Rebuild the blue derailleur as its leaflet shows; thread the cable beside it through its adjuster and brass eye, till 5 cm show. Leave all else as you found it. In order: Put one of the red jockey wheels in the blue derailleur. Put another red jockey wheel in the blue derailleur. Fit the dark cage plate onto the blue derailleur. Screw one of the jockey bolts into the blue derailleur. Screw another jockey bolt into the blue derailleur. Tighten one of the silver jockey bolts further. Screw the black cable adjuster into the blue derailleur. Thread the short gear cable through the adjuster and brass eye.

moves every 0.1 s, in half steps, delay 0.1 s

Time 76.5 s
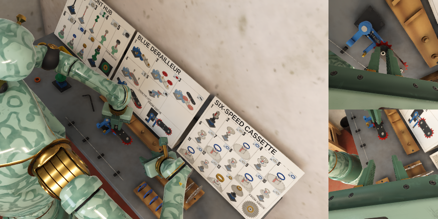C554 R529786402463571560585500552039e532732301 L499812446501600500600499493016e433748477

L500498500500378500500
L498500501500378500500
L500500500500380500500
L499500498500380500500
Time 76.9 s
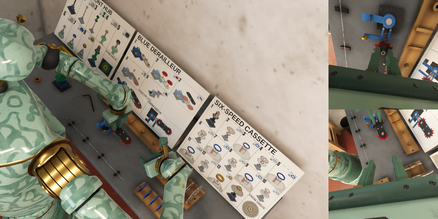C554 R529786402463571560585500552039e532732301 L499812446500600500575500566016e433748477

L499500498502378499500e497506497
L500498500502378499500
L500498500499380498500
L498500501499380498500
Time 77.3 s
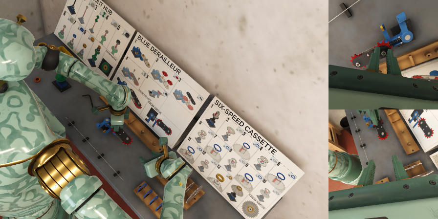C554 R529786402463571560585500552039e532732301 L499812446500600500484500599016e433749476

L497500500500378500500
L499500498500378500500
L500498500502380499500
L500500500502380499500
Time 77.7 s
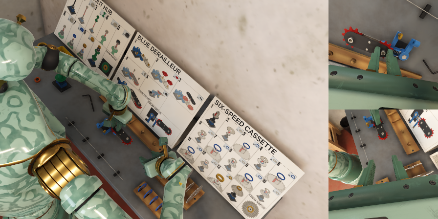C554 R529786402463571560585500552039e532732301 L499812446500600500413500549016e433749476

L500500500500388500500
L499500498500428500500
L500498500500474500484
hold
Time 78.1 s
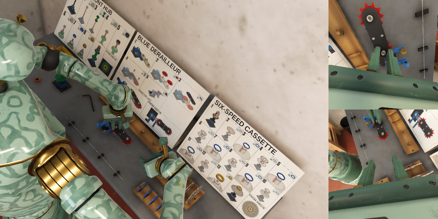C554 R529786402463571560585500552039e532732301 L499812446500600500403500477016e433749476

L498498501499512498500
L498498501500554500500
L498498501500596500500
L500498500500616500500
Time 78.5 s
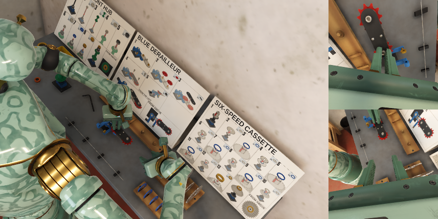C554 R529786402463571560585500552039e532732301 L499812446500600500400500492009e433749476

L500498500500620500500
L500498500500620500500
L500498500500622500500
L500498500501620502500
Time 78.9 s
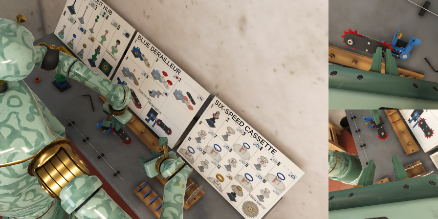C554 R528786402463571560585500552039e532732301 L499812446500600500430501571009e433749476

L500498500501620502500
L500498500500622500500
L500498500500620500500
L500498500500620500500
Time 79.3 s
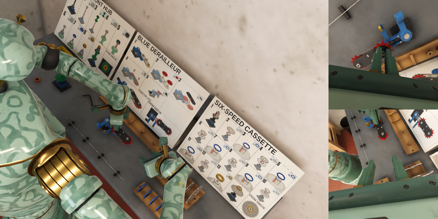C554 R528786402463571560585500552039e532732301 L499812446500600500512500599009e433749477

L502498499500620500500
L502498499501622502500
L502498499501620502500
L500498497500620500500
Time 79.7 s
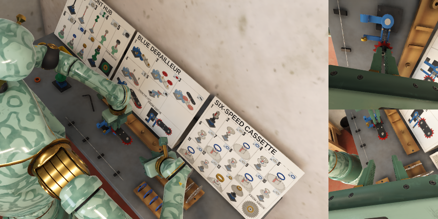C554 R528786402463571560585500552039e532732301 L499812446500600500585499553009e433748477

L500498497498622501500
L499498498498622501500
L499498498500620500500
L499498498500620500500
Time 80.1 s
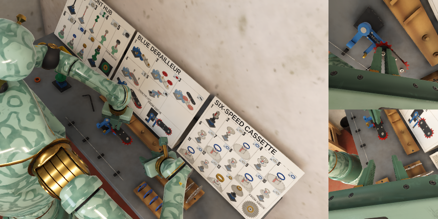C554 R529786402463571560585500552039e532732301 L499812446500600500594500467008e434748477

L499498498500622500500
L499498498498620501500
L499498498498620501500
L499498498500622500500
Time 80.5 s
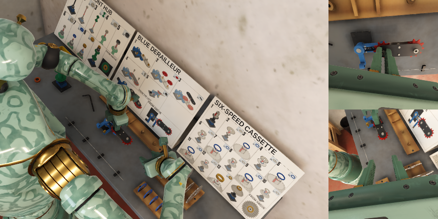C554 R529786402463571560585500552039e532732301 L499812446501600500534500406008e433748477

L499498498500622500500
L499496498501620502500
L499496498501612502500
L499496498500572500500
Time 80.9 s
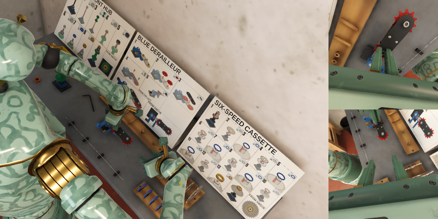C554 R529786402463571560585500552039e532732301 L499812446501600500457500410008e434748477

hold
L500496500498504501500
hold
L500496500500500500500
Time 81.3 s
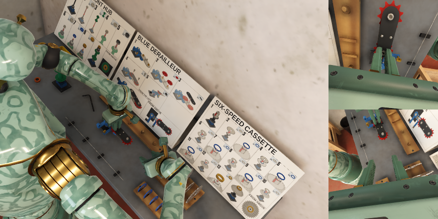C554 R529786402463571560585500552039e532732301 L499812446501600500424501435008e434748477

L500496500502492499510
L498496501502450499507
L497500500500404500500
L497500500500384500500e496506495
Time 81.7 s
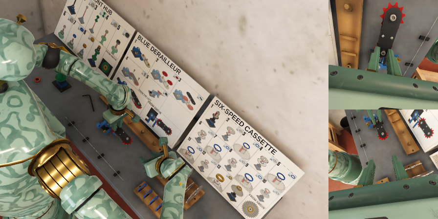C554 R529786402463571560585500552039e532732301 L499812446501600500434500425015e434747477

L500500500500380500500
L500500500502378499500
L500500500502378499500
L500498500500380497500
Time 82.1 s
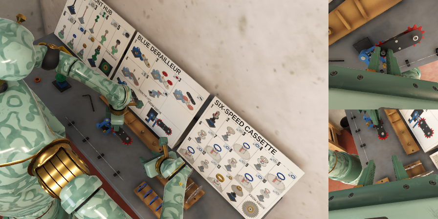C554 R529786402463571560585500552039e532732301 L499812446500600500516500401015e433748476

L500498500499380498500
L497500500500378500500
L499500498500378500500
L500500500500378500500
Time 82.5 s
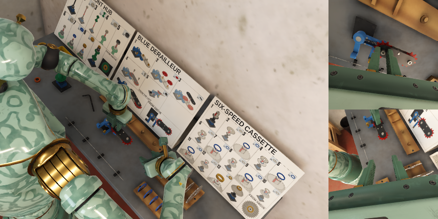C554 R528786402463571560585500552039e532732301 L499812446501600500587499451015e433748476

L500498500500378500500
L500498500500380500500
L500498500502380499500
L498500501500378500500
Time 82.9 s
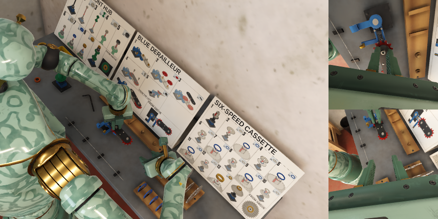C554 R529786402463571560585500552039e532732301 L499812446500600500593500537015e433748476

L497500500500378500500
L499500498500378500500
L499498498500380500500
L500498500500380500500
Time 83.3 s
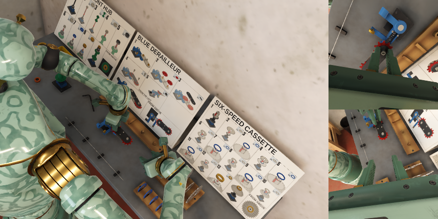C554 R529786402463571560585500552039e532732301 L499812446500600500539500592015e433748476

L500500500502380499500
L500500500502378499500
L499498498499378498500e496508498
L500498500499378498500
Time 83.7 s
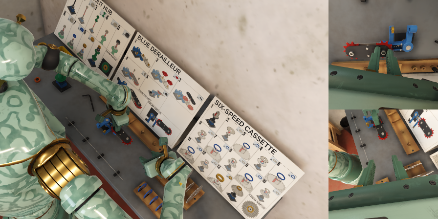C554 R529786402463571560585500552039e532732301 L499812446500600501443500582015e434748476

L498500501500380500500
L498500501500380500500
L499500498502388499500
L499500498502428499500
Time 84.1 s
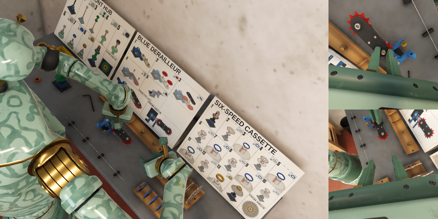C554 R529786402463571560585500552039e532732301 L499812446500600500400500508015e433749476

L499500498500472500485
L500500500500498500500
L500498500500512500500
L500498500500554500500
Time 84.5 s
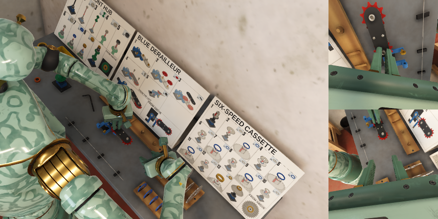C554 R529786402463571560585500552039e532732301 L499812446500600500403500476009e433749476

L500498500500596500500
L500498500500616500500
L500498500498620501500
L500498500498622501500
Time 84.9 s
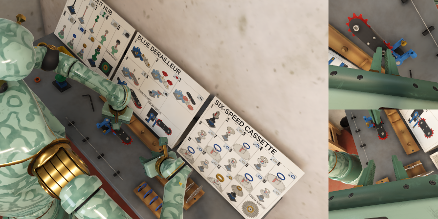C554 R528786402463571560585500552039e532732301 L499812446500600500406500534008e433749476

L500498500500622500500
L500498500500620500500
L500498500500620500500
L500498500500622500500
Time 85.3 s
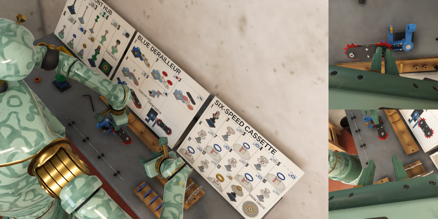C554 R528786402463571560585500552039e532732301 L499812446500600500467500595008e433749476

L500498500500622500500
L500498500501620502500
L500498500501620502500
L500498500500620500500
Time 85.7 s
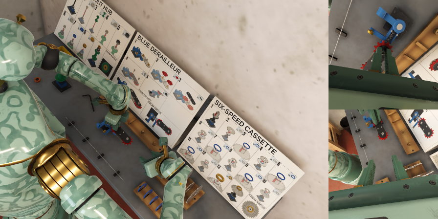C554 R529786402463571560585500552039e532732301 L499812446500600500544500590008e433748476

L502498499500620500500
L499498498500620500500
L499498498500622500500
L499498498500622500500
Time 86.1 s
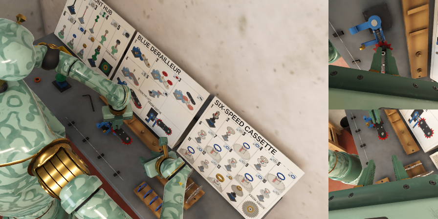C554 R528786402463571560585500552039e532732301 L499812446501600500599499511008e433748477

L499498498498622501500
L499498498498620501500
L499498498500620500500
L499498498500620500500
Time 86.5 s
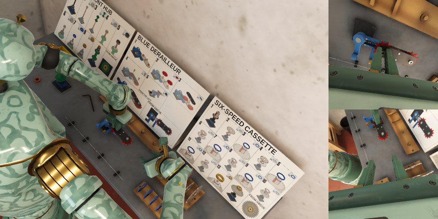C554 R529786402463571560585500552039e532732301 L499812446500600500571500429008e433748477

L499498498500620500500
L499498498500622500500
L499498498501622502500
L499498498501620502500
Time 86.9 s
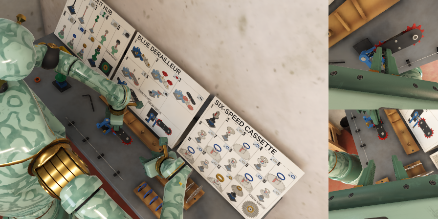C554 R529786402463571560585500552039e532732301 L499812446501600500489500401008e433748477

L499498498500612500500
L499496498498572501500
hold
L500496500500504500500
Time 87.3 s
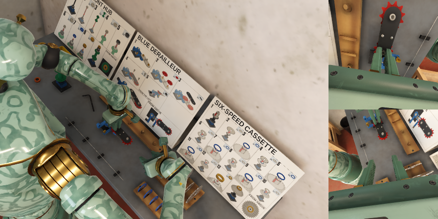C554 R529786402463571560585500552039e532732301 L499812446501600500425500434008e434748477

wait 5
L498494501
hold
hold
L500492500500450500510
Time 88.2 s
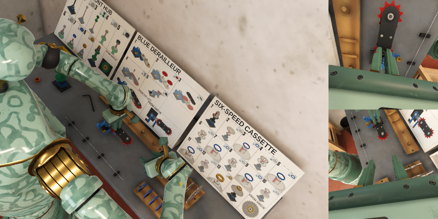C554 R529786402463571560585500552039e532732301 L499812446500600500423500436008e433748477

L500492500500400500507
L497498500500380500500
L497502500500380500500e496508498
L499500498502380499500
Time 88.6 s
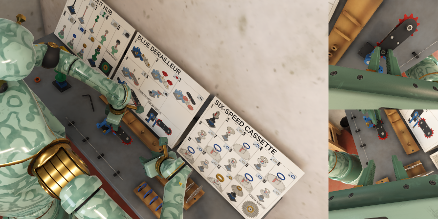C554 R529786402463571560585500552039e532732301 L499811446500600500482500402015e434747477

L499500498502378499500
L500498500500378500500
L500500500500378500500
L500500500500378500500
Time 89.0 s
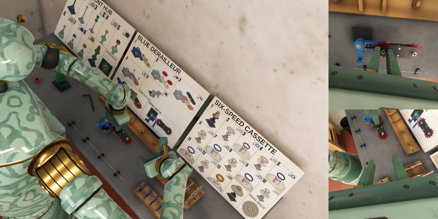C554 R528786402463571560585500552039e532732301 L499811446501600500557500418015e433748477

L499500498500378500500
L498498501502380499500
L498498501502380499500
L498500501500378500500
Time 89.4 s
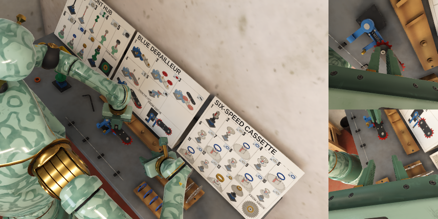C554 R529786402463571560585500552039e532732301 L499811446501600500600499493015e434748477

L499500498500378500500
L499500498500378500500
L499498498499380498500
L500498500499380498500
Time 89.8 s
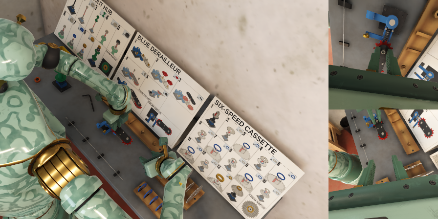C554 R529786402463571560585500552039e532732301 L499812446500600500567500574015e434748477

L500500500500380500500e499506496
L500500500500378500500
L499500498500378500500
L498498501502378499500
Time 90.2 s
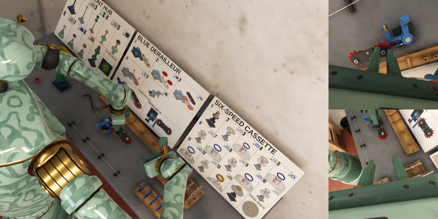C554 R529786402463571560585500552039e532732301 L499812446500600500474500596015e433748477

L498498501502378499500
L500498500500380500500
L500500500499380498500
L499500498499378498500
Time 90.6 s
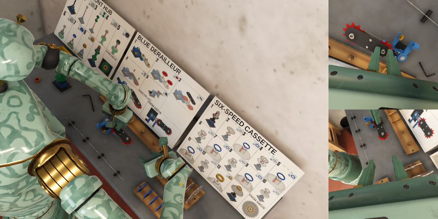C554 R528786402463571560585500552039e532732301 L499811446500600500413500550015e433748477

L499500498500386500500
L500498500500430500500
L500498500500474500485
L500500500500498500500
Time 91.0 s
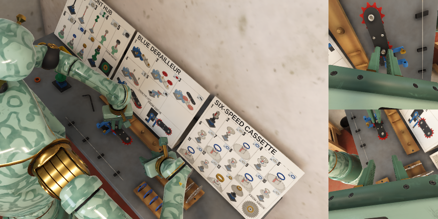C554 R529786402463571560585500552039e532732301 L499811446500600500403500476015e433748477

L499500498500512500500
L500500500500554500500
L500500500500596500500
L500500500500616500500
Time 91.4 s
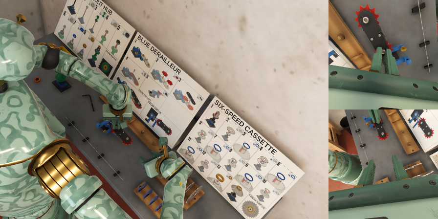C554 R528786402463571560585500552039e532732301 L499811446500600500400500502008e433748477

L500500500500620500500
L500500500500620500500
L500500500500620500500
L500500500501620502500
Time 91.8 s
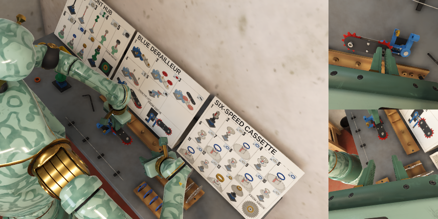C554 R528786402463571560585500552039e532732301 L499812446501600500438501579008e433748477

L500500500501622502500
L500500500501622502500
L500498500500620500500
L500498500500620500500
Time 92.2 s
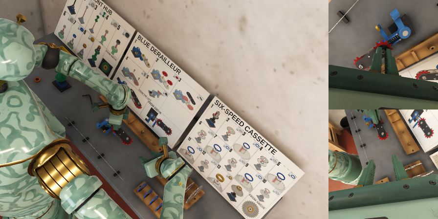C554 R528786402463571560585500552039e532732301 L499812446500600500512500599008e433748477

L500498500501622502500
L500498500501622502500
L500498500500620500500
L500498500500620500500
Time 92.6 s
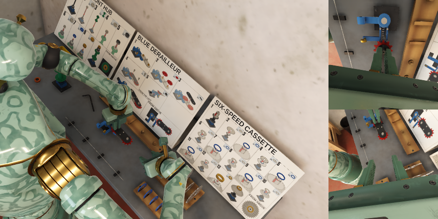C554 R529786402463571560585500552039e532732301 L499812446500600500590500543008e434748477

L498498501500620500500
L500498500500622500500
L500498500500622500500
L500498500500622500500
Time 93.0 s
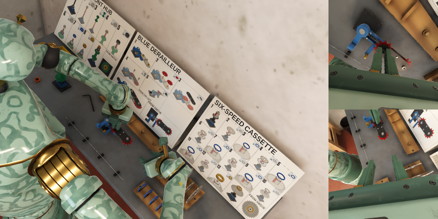C554 R529786402463571560585500552039e532732301 L499812446500600500590500457008e434748477

L500498500500622500500
L499498498500622500500
L499498498500622500500
L499500498500620500500
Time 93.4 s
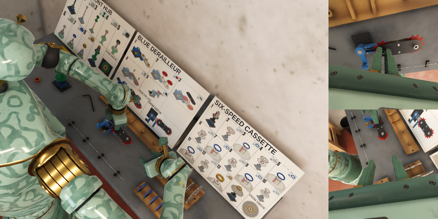C554 R529786402463571560585500552039e532732301 L499812446501600500523500403008e433747477

L500500500501622502500
L499500498501624502500
L499500498498614501500
L499500498498572501500
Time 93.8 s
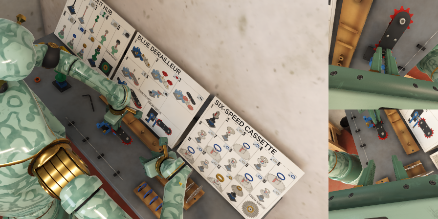C554 R529786402463571560585500552039e532732301 L499812446501600500448501415008e434747477

L500500500500526500510
L500498500500504500508
hold
L498500501
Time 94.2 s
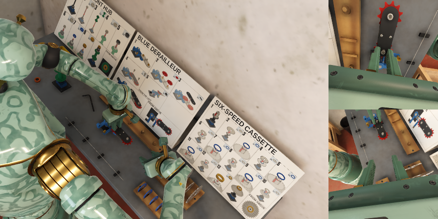C554 R529786402463571560585500552039e532732301 L499811446500600500423500436016e434747477

L498500501
hold
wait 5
L499502498
hold
